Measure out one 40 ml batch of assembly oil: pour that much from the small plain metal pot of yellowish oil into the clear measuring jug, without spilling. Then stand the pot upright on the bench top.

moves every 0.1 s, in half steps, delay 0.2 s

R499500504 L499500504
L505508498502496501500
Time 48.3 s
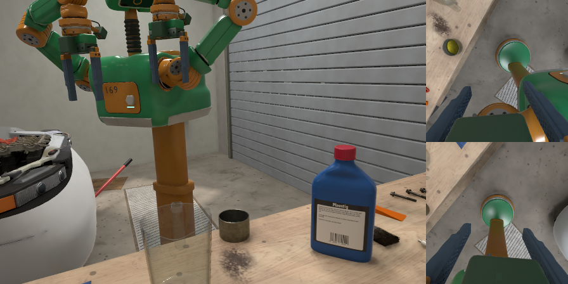C513 R422513439499600500411500546080e383466469 L472504452499600499411500546080e520461462

L513522488503488503500
L524540477507480505500
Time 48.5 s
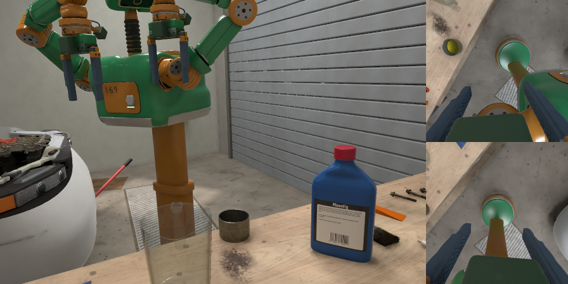C513 R422513439499600500411499546080e383466469 L472504452499600500411499546080e520461462

L534554468508472507500
L536558467509470505500
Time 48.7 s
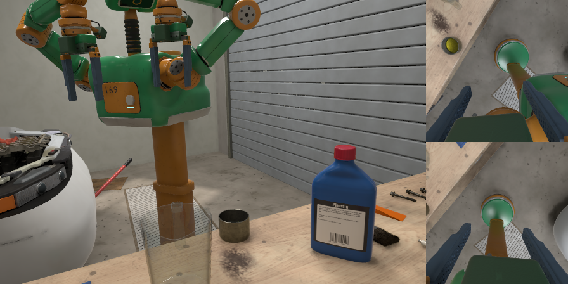C513 R422513439499600500411500546080e384466469 L474506451498600501410498543080e522463460

L531554469509472505500e531584465
R499500504 L527548474507476503500e522574481
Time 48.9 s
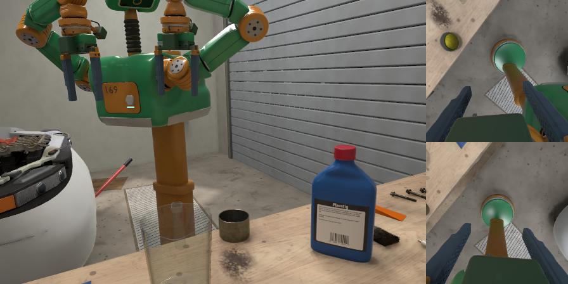C513 R422513439500600500411500546080e383466469 L478513446494600505405493531080e526471456

L524546475506478500500e519550507
L526546476506476500500e516516542
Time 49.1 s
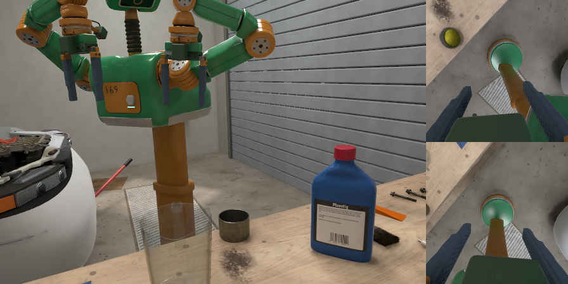C513 R422513438499600500411500546080e383466469 L482519443491599509403489521080e529480451

L528548476507474503500e513500556
L532554472509472504500e509496548
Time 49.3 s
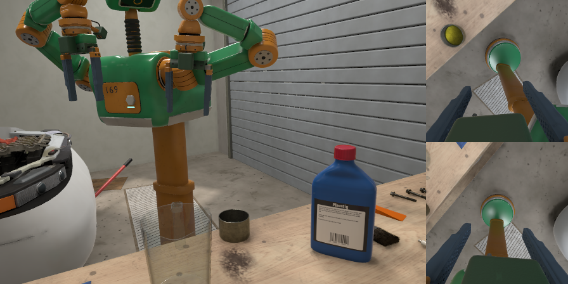C513 R422513438499600500411500546080e383466469 L484524440489599511402488513080e531486451

L537562465512468502500
L538566461514466503500
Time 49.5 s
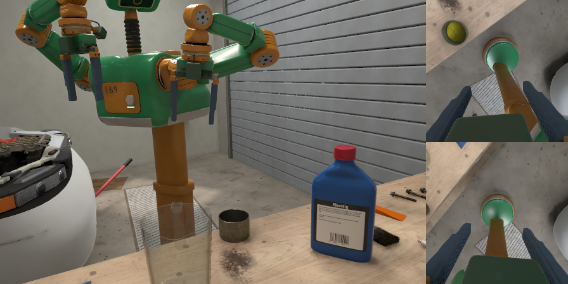C513 R422513439500600500411500546080e383466469 L486528438487598513401487505080e533486457

L538568461515466501500
L538568461513468501500
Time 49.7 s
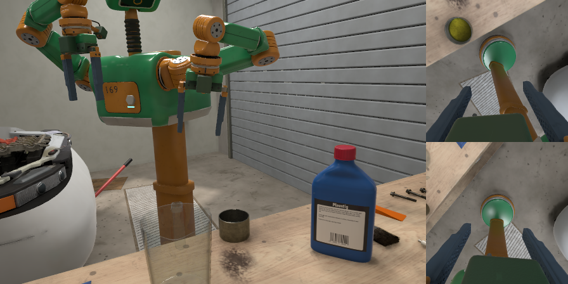C513 R422513439499600500411500546080e383465469 L491536433483597518402485490080e533486460

L538568463513468499500
L537570465514466497500
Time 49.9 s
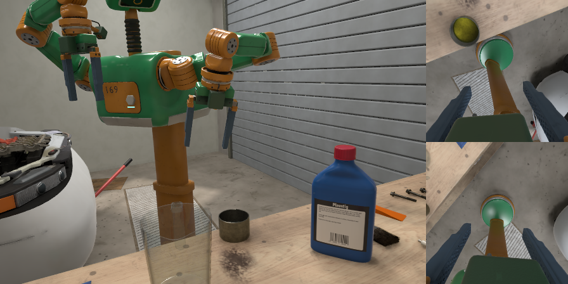C513 R422513438499600500411500546080e383466469 L495543428480595522404485478080e533486459

L537572465516466497500
L534572466516468497500
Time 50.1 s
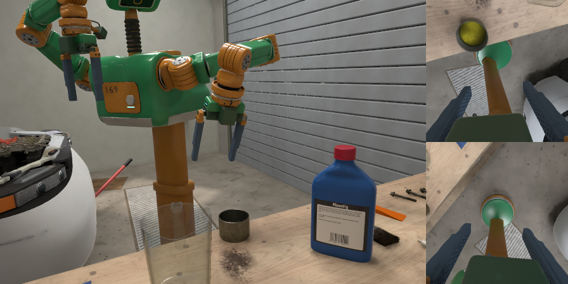C513 R422513438499600500411500546080e383465469 L499551424477594525407486466080e533487457

L534574468516468497500
L530574473517470496500
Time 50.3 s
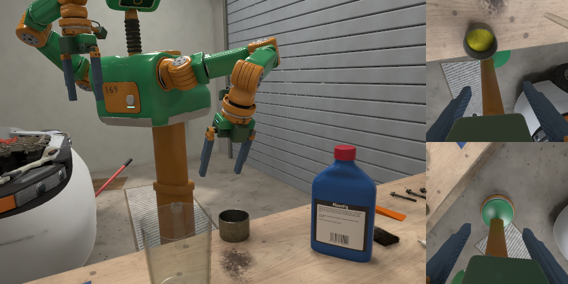C513 R422513439499600500411500546080e383465469 L502556422474592528410488457080e532489452

L524572477515472495500
L514560486513476494500
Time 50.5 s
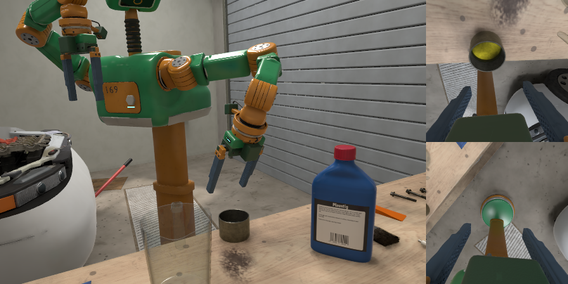C513 R422513438499600500411500546080e383465469 L506566417470590532417492444080e531493447

L506544496508484497500
L502522501503492497500
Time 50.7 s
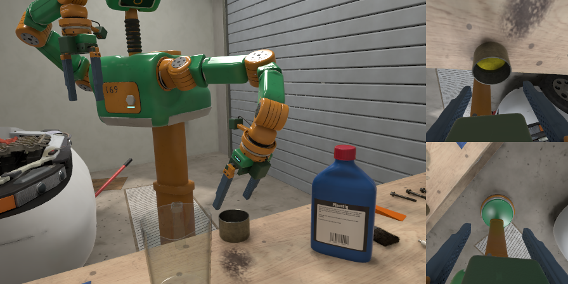C513 R422513438499600500411500546080e383465469 L509573415468588535423497437080e529498441

hold
L499500502
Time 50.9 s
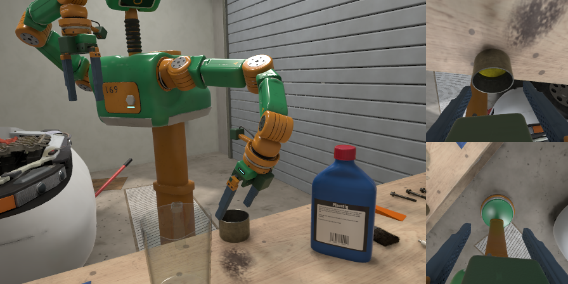C513 R422513438499600500411500546080e383465469 L509577415467587536426500433080e527501439

hold
hold
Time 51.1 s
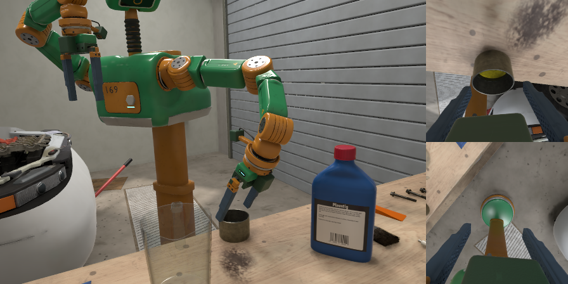C513 R422513439499600500411499546080e383465469 L509578415467587536426500432080e527502438

hold
L499498504
L498498506
hold
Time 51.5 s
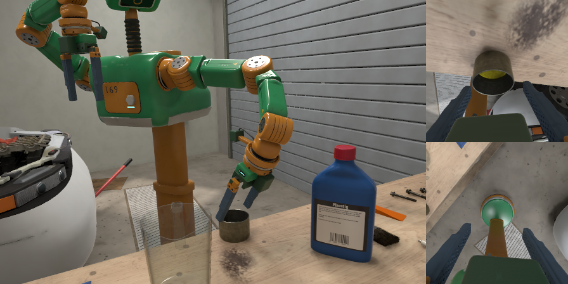C513 R422513438499600500411499546080e383465469 L509578414467587536426500432080e527502438

hold
hold
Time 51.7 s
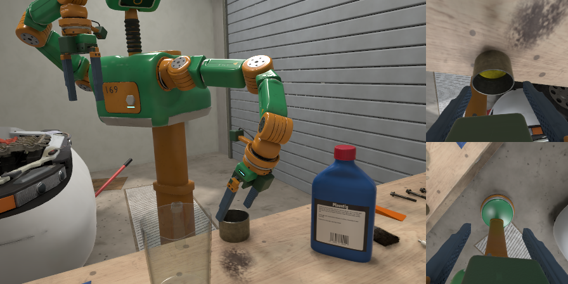C513 R422513438499600500411499546080e383465469 L509578415467587536426500432080e527501439

L504506506
L507514509
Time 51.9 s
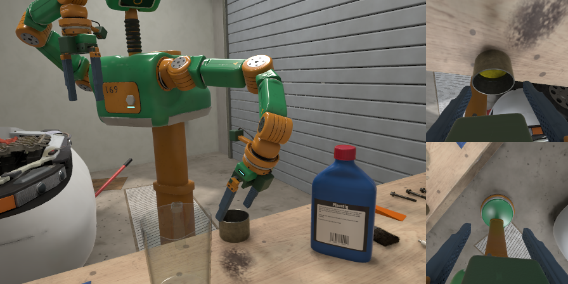C513 R422513439499600500411499546080e383465469 L509578415467587536426500432080e527501439

L502522511500498500500
L496528511
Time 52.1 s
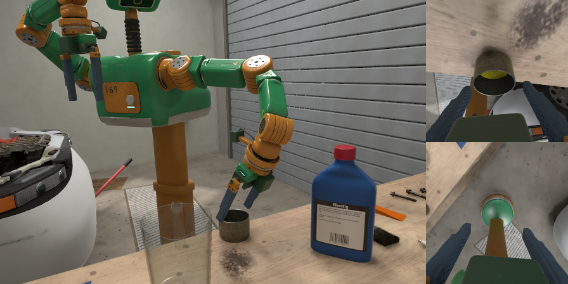C513 R422513438499600500411499546080e383465469 L510579415467587536426500432080e527501439

L493528512
L492526510
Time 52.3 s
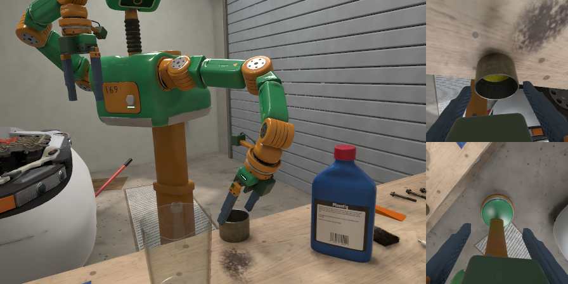C513 R422513439499600500411499546080e383465469 L510581416467587536427500432080e527502438

L492526510
L493524508
